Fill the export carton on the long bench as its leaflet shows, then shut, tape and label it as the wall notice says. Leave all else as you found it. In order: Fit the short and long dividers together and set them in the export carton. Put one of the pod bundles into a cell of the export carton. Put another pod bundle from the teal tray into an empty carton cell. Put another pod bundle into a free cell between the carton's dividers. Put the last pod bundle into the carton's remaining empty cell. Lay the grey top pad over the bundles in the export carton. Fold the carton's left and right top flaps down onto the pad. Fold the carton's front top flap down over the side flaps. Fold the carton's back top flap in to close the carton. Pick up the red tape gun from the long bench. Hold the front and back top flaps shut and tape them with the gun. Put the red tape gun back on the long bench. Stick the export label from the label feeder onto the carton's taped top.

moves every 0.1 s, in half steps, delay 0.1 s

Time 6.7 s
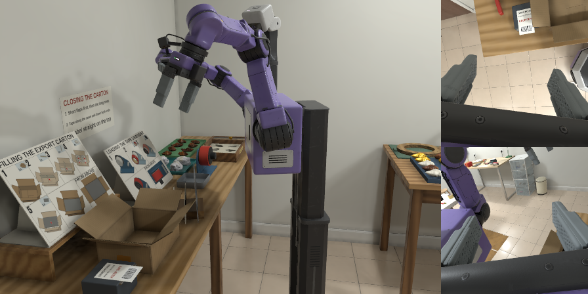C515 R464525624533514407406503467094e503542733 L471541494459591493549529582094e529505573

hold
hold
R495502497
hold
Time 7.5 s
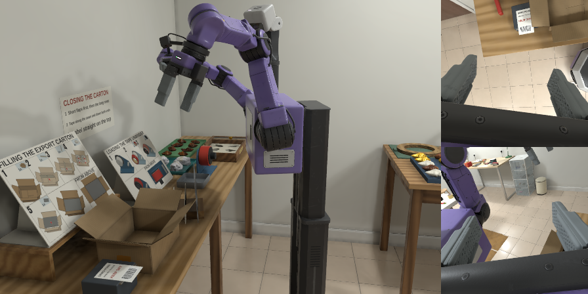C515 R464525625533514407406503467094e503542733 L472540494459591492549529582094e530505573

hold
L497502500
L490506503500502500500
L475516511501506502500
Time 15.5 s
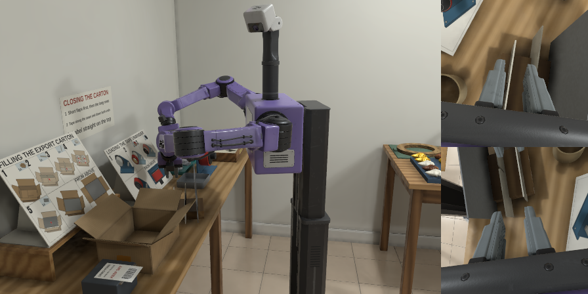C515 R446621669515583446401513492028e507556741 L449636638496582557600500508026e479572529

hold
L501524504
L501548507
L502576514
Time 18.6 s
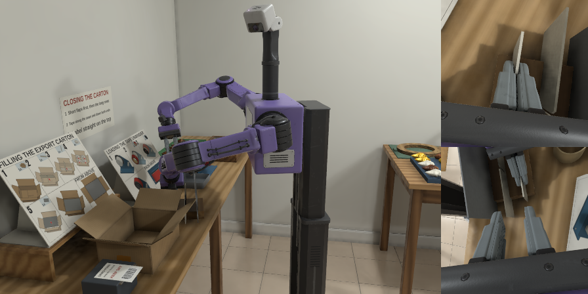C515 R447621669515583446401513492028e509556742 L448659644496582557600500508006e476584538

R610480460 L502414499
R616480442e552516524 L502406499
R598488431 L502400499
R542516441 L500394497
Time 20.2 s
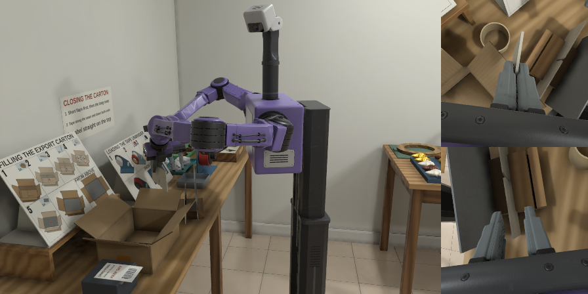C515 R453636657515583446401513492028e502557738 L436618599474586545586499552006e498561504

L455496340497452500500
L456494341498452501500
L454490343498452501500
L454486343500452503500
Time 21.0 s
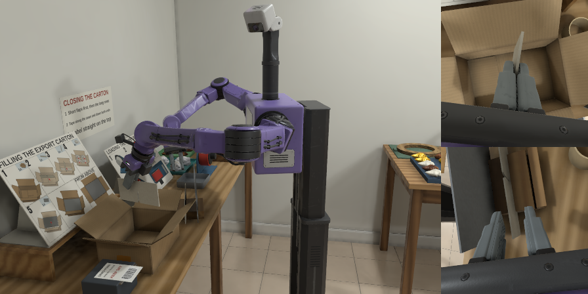C515 R453636657515583446401513492028e502557739 L421614546453585524545500589006e519564490

L461474360504458507500
L468474381502464506500
L474478407502472506500
L484484440501482504500
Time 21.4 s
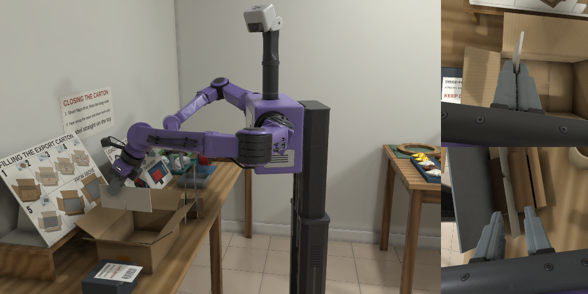C515 R453636657515583446401513492028e502557739 L416610528446583516527499596006e524566488

hold
hold
hold
hold
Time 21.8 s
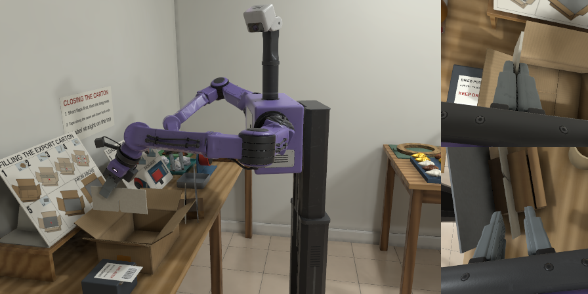C515 R453636657515583446401513492028e502557739 L414609522444582513522500598006e524566488

R506518498
R515540496
R526564491
R531576490
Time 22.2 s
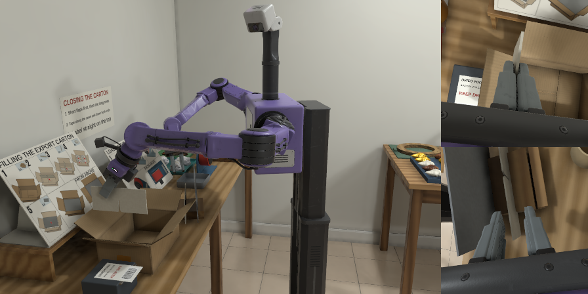C515 R455641656515583446401513492028e501559738 L414609522444582513522500598006e524566488

R528578484500500503500
R522574479500500506500
R515566477501500510500
R510556478500500513500
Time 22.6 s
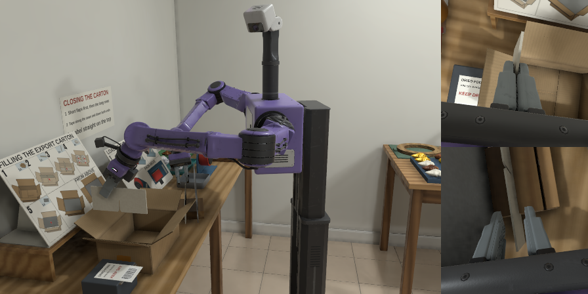C515 R459653653514583446401511492028e497563737 L414609522444582513522500598006e524566488

R507538486499500511500
L500500500
hold
R500500500500500500496
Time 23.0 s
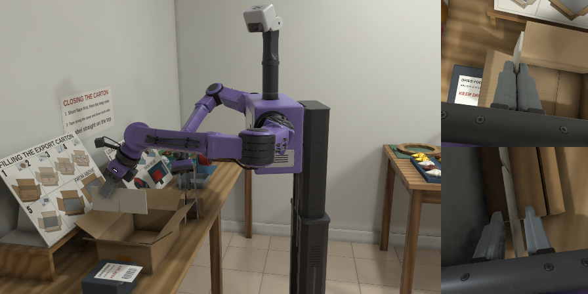C515 R459658652510584446401506492028e496564736 L414609522444582513522500598006e524566488

R500500500500500500500
R500500500500500500496
R500500500
R500500500500500500496
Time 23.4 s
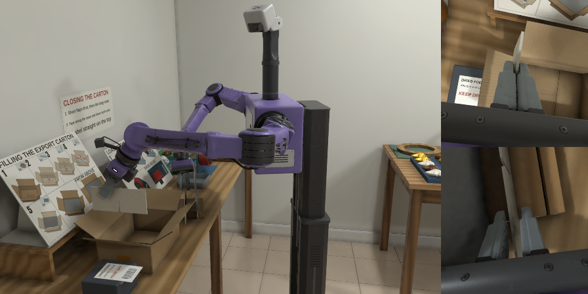C515 R459658652510584446401506492020e496564736 L414609522444582513522500598006e524566488

hold
R500500500500500500496
hold
R500500500500500500497
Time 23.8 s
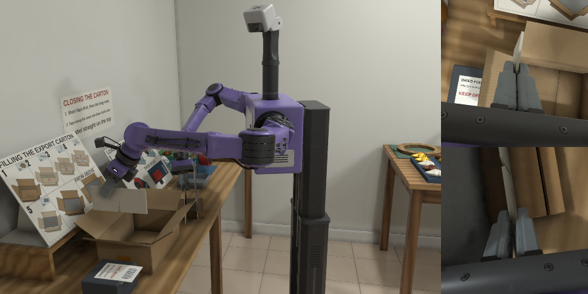C515 R459658652510584446401506492012e496564736 L414609522444582513522500598006e524566488

hold
R500500500500500500497
hold
hold
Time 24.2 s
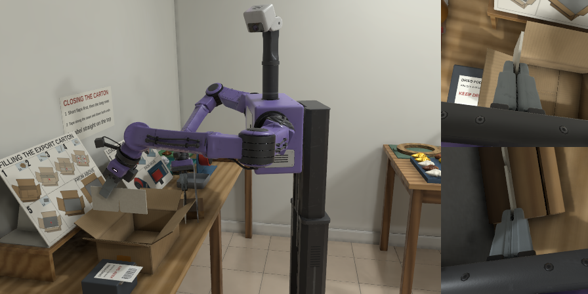C515 R459658652510584446401506492002e496564736 L414609522444582513522500598006e524566488

hold
R499478508500500500497
R497454515
R494428524
R495412525500500500506
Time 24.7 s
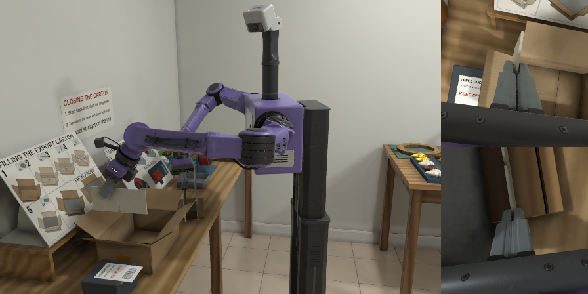C515 R459654653510584446401506492002e499563738 L414609522444582513522500598006e524566488

R492396522e548466523
R493384516
R491374511
R490370503
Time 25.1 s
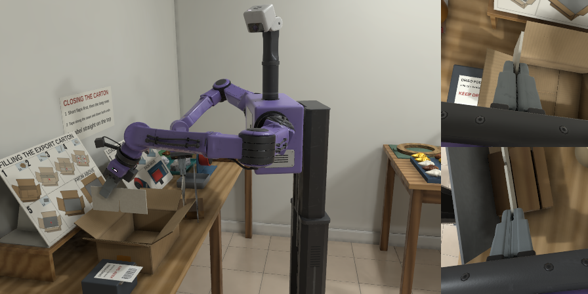C515 R458638657509584446400506493002e507558742 L414609522444582513522500598006e524566488

R485376476500502500500
R477390441501506502500
R469418401501510502500
R463446369501512502500
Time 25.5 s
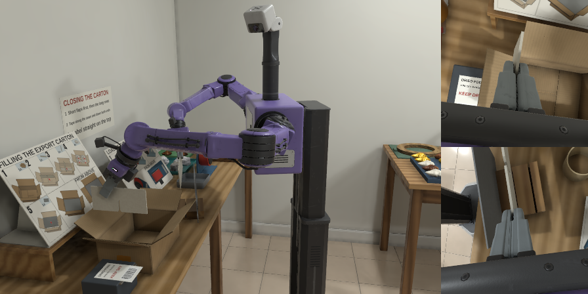C515 R455618652508584446400506494002e506550739 L414609522444582513522500598006e524566488

R461470350500514503500
R460484343498516504500
R459494342498518504500e414460382
R459498342498518504500e422466372
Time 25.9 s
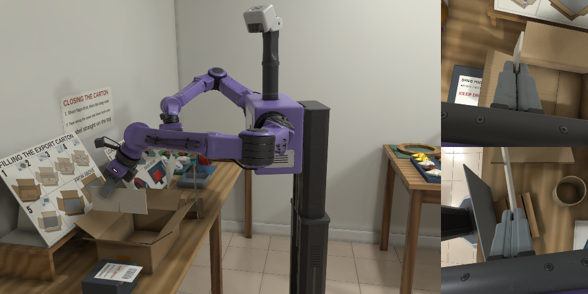C515 R449613629503585447400505502002e491542722 L414609522444582513522500598006e524566488

R459500342498516504500e431472365
R460504340497516505500
R459510342497516505500
R458518344497516505500
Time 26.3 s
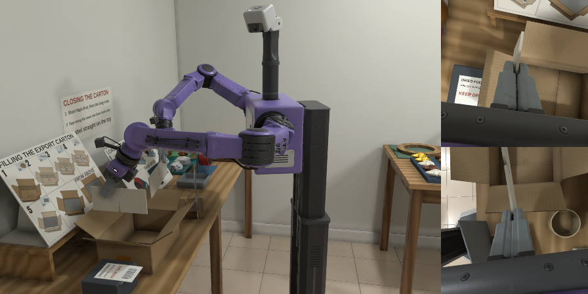C515 R442613604497585447401503511002e481539700 L414609522444582513522500598006e524566488

R460534353498516504500
R465550368498514504500
R474566394498512504500e479536387
R481576425498508504500e483540415
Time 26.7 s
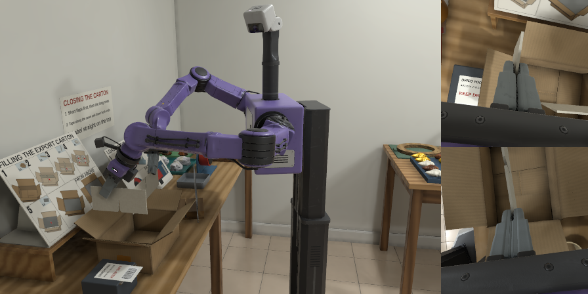C515 R436618581491585447402502519002e475543678 L414609522444582513522500598006e524566488

R488578458e488538445
R493572482
R496552498
hold
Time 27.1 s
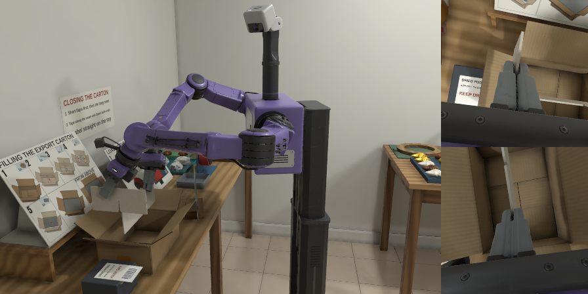C515 R434630573489584447402500521002e473549671 L414609522444582513522500598006e524566488

hold
hold
hold
R498506501506502498500
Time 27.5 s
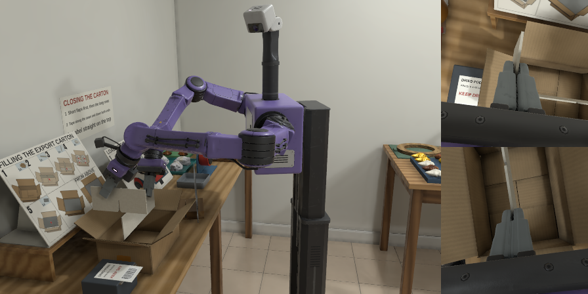C515 R434632574489584447402500521002e473550671 L414609522444582513522500598006e524566488

R497510503512502498500
R495512497513502497500
R494512490
R497514487
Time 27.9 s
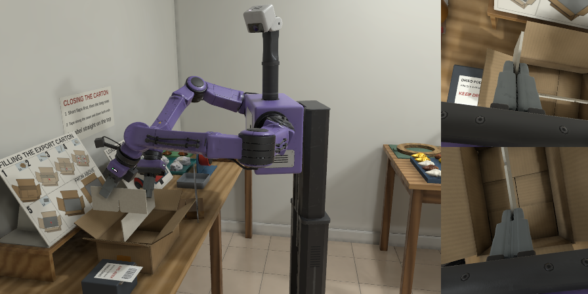C515 R434634573489587452402500522002e474550667 L414609522444582513522500598006e524566488

R498518491498500501500
R499522498494500502500
R500526503491500502500
R501530504491500502500
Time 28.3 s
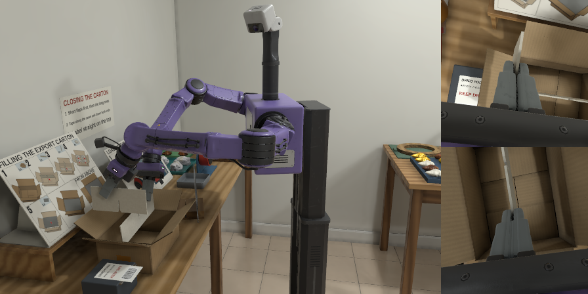C515 R433637572489587451402500522002e473553667 L414609522444582513522500598006e524566488

R501536504
R501546504
R501554504 L500502503
R500558503 L503508519
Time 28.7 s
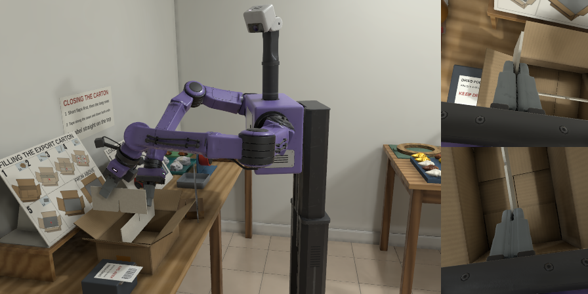C515 R433643573488585449402500522002e472557667 L414609522444582513522500598006e524566488

R501560502498500501500 L505518537
R500558503 L510528559
R503556503e497530490 L513534575
R503548503e497528490 L515538584
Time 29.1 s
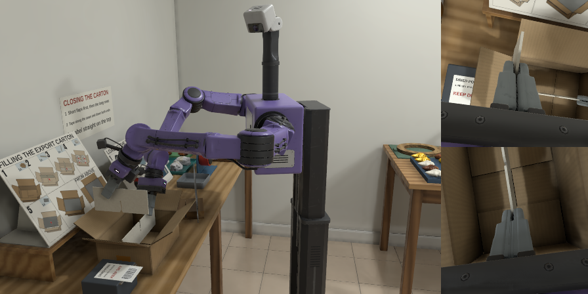C515 R433652573488585448402500522002e471563666 L415612528444582513522500598006e523566488

R501540502e498524491 L515540587e472504510
Re499516496 L515544587
R500512500 L514544585
L513546578
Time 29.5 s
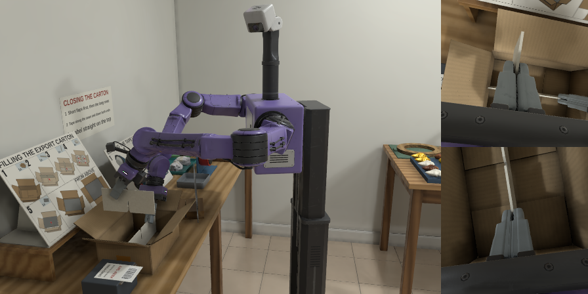C515 R434658573488584448402500522002e470566665 L417619542444582513522500598006e518566490

R501502502502500499500 L511550569
L506556557
L504560549
R500502500 L503558541
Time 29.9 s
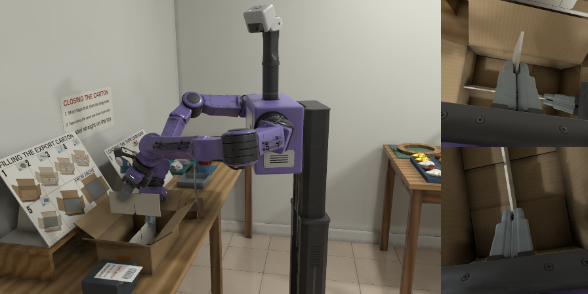C515 R434659573488584447402500522002e470566665 L419628553444582513522500598006e512567493

L503552534
L502536522
hold
hold
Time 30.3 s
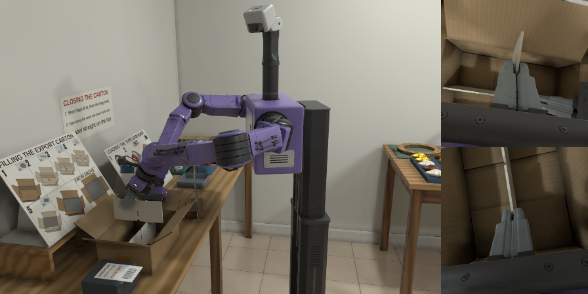C515 R434659573488584447402500522002e470566665 L419635558444582513522500598006e508568495

hold
hold
L501512504
L502522506
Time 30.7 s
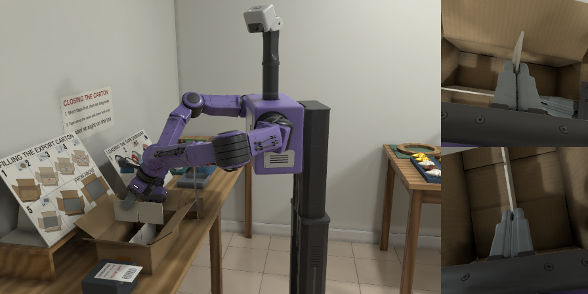C515 R434659573488584447402500522002e470566665 L419636558444582513522500598006e508569495

L502538506
L500546503502500499500
L500552500
L500554500
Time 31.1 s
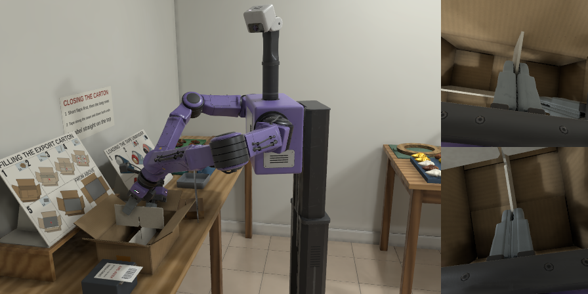C515 R434659573488584447402500522002e470566665 L419643559444582513522499598006e507571496

L500552500
L500552500
L500554500
L500554500
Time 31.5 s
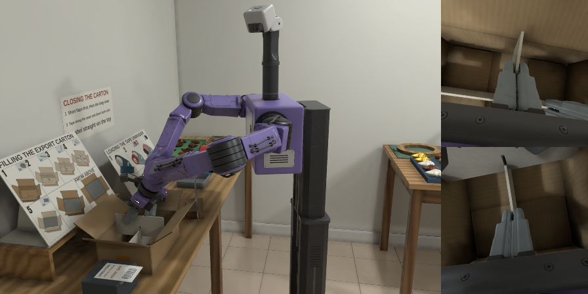C515 R434659573488584447402500522002e470566665 L419651559444582513522499598006e505573497

L500552500
L500548500
L500544500
L501536502
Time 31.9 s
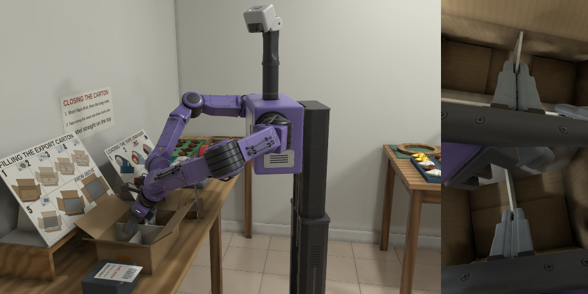C515 R434659573488584447402500522002e470566665 L419659559444582513522499598006e503577498

L500524500
L500512500
hold
hold
